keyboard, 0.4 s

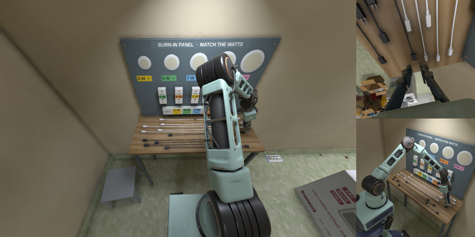R 457 617 509, 37 93 1, -4 0 100, 26. Base. Camera 683, 0 72 69, 100 0 0

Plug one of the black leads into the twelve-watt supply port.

> a10 f28 s1
